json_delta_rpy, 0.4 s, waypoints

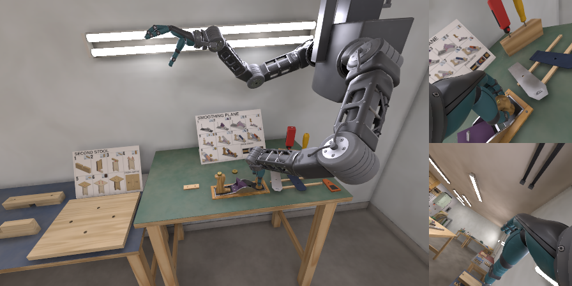R 720 126 651, 75 34 -57, 52 24 82, 96, tips 15 -12 123, 21 106 124, 4 106 125, -13 107 122. L 325 127 51, -1 0 -100, 12 99 0, 34, tips 16 -22 124, 24 -71 126, 6 -71 125, -10 -43 56. Base. Camera 436 903 680, 11 -87 -47, -99 -10 -5

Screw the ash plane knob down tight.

{"right": {"position": {"x": 0.1, "y": 0.2, "z": 0.1}, "thumb": {"thumb_x": -0.1, "thumb_y": 0.1, "thumb_z": 0.0}, "index": {"index_x": 0.0, "index_y": -0.1, "index_z": 0.0}, "middle": {"middle_x": 0.0, "middle_y": -0.1, "middle_z": 0.0}, "ring": {"ring_x": 0.0, "ring_y": -0.1, "ring_z": 0.0}}, "left": {"position": {"x": 0.1, "y": -1.8, "z": 0.8}, "rotation": {"roll": -0.9, "pitch": 0.1, "yaw": -51.3}, "grip": 0.20, "thumb": {"thumb_x": -2.0, "thumb_y": -9.0, "thumb_z": -2.0}, "index": {"index_x": -0.8, "index_y": 7.2, "index_z": -1.5}, "middle": {"middle_x": 0.0, "middle_y": 4.7, "middle_z": -1.5}, "ring": {"ring_x": 0.0, "ring_y": 0.1, "ring_z": 0.2}}, "base": {"forward": 0.2, "left": 0.0, "turn_left": 0.0}}
